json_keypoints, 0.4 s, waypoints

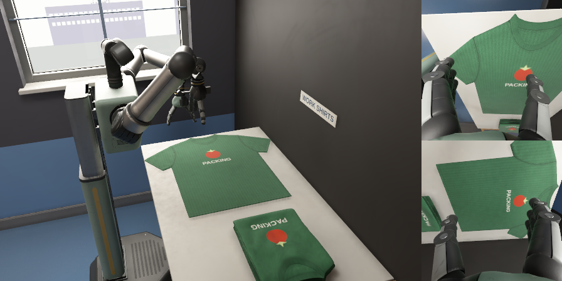R 407 -59 1151, 0 0 -100, 0 100 0, 126, tips 0 -75 145, 23 74 147, 0 74 147, -23 74 147. L 377 262 972, -4 -16 -99, 99 -10 -2, 126, tips 0 76 145, 23 -74 147, 0 -74 147, -23 -74 147. Base. Camera 61 -1543 1874, 23 84 -49, 96 -27 -2
{"right": {"points": [406.9, -58.7, 1271.3, 406.6, -132.0, 1151.4, 406.6, 14.1, 1151.1], "thumb": [0.0, -75.3, 145.1], "index": [23.0, 73.6, 146.7], "middle": [0.0, 73.6, 146.7], "ring": [-23.0, 73.6, 146.7]}, "left": {"points": [382.3, 281.2, 1090.5, 450.0, 254.1, 970.5, 304.7, 269.3, 974.0], "thumb": [0.0, 75.7, 144.9], "index": [23.0, -74.1, 146.5], "middle": [0.0, -74.1, 146.5], "ring": [-23.0, -74.1, 146.5]}, "base": [0.0, 0.0, 0.000]}

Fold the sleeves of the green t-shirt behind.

{"right": {"points": [406.4, -58.5, 1271.7, 406.3, -131.6, 1151.7, 406.3, 14.5, 1151.6]}, "left": {"points": [381.4, 286.5, 1094.6, 454.1, 285.4, 974.4, 308.0, 287.6, 974.8]}}
